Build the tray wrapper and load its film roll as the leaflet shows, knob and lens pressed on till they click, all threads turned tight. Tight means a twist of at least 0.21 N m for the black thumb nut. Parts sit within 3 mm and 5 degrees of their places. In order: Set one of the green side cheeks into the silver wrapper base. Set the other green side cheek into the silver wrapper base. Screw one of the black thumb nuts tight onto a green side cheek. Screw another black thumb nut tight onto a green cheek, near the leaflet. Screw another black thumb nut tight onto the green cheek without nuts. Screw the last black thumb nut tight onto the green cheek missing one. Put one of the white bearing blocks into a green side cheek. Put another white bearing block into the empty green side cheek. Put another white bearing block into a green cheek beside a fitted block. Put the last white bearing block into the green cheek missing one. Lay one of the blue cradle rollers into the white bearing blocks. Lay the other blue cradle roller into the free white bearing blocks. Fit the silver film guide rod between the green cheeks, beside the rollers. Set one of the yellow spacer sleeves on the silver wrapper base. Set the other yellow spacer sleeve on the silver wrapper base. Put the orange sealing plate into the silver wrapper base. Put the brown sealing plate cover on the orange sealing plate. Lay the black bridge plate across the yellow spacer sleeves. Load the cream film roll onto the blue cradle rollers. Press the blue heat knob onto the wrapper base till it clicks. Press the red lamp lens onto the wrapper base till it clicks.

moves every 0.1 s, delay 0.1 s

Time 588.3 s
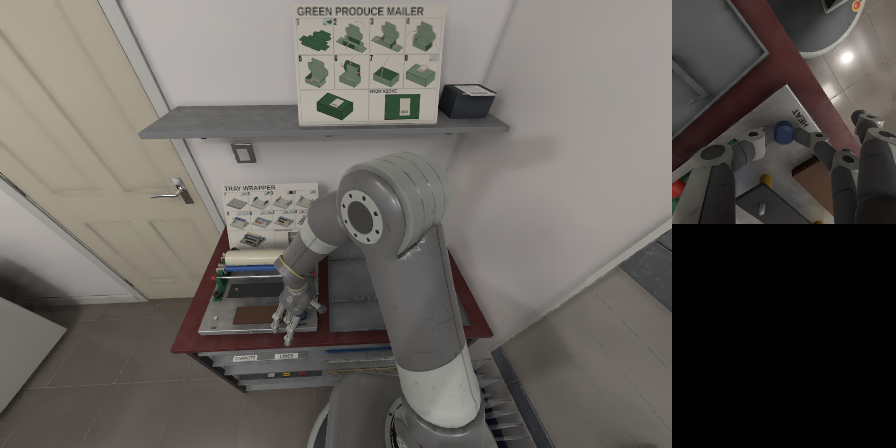C544 R472691337497600499439497421022t500476674i530597676m500522677r470594676e517541301

R500510499
R501511499
hold
hold
R501508499
R501505499
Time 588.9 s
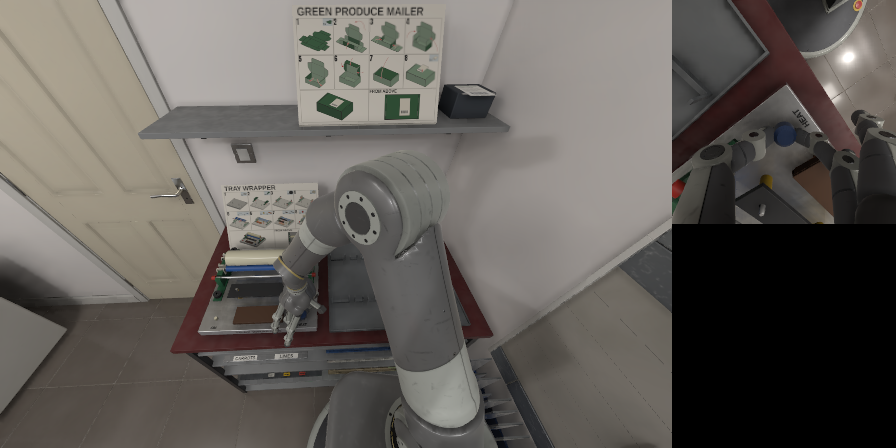C544 R472691337497600499438498421020t500477673i530597676m500521677r470594676e516541301

R501502499
R501500499t500520493m500467485
Rt500507498m500488496
R501500499t500499500m500501500
Rt500498500m500502500
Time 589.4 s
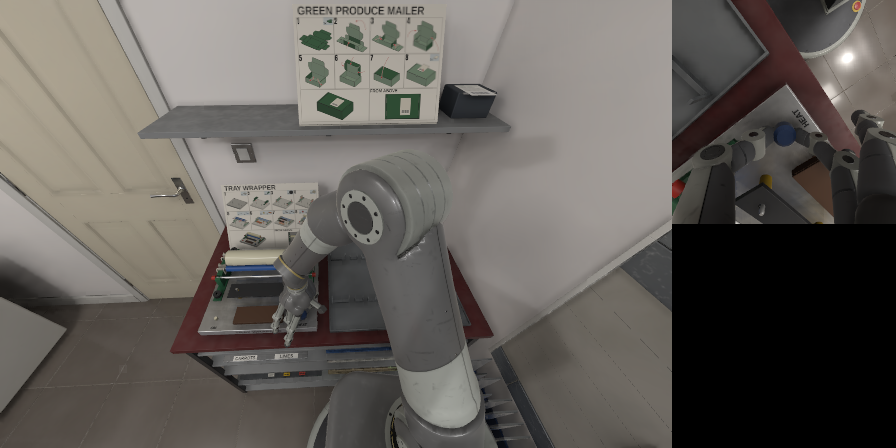C544 R472691336497600499439497421022t500477674i530597676m500522678r470594676e517541301

Rt500497500m500502500
Rt500497500m500502500
Rt500497500i500502499m500503500r500502499
R500500500t500497500
hold
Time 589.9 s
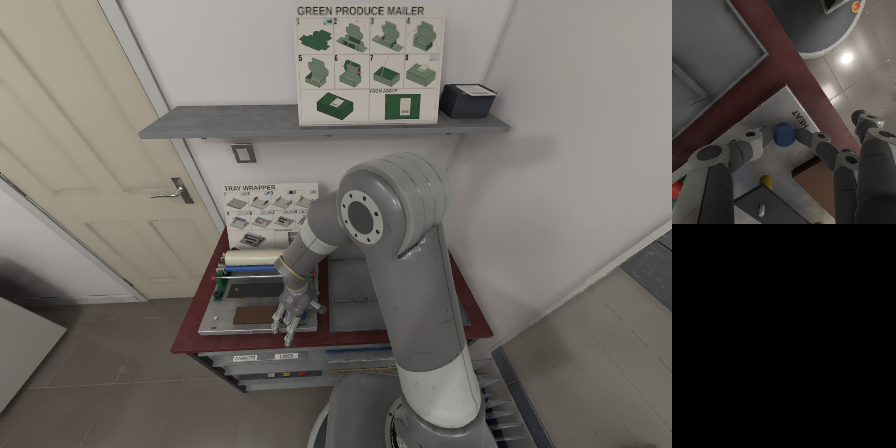C544 R472691336497600499439497421029t500473674i530597676m500526678r470595676e517541301

Rt500498500
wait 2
R500496500t500501500
R500492500
R500490500t500500501i500512493m500501500r500512494
R500491499t500498501i500516490m500502500r500516491
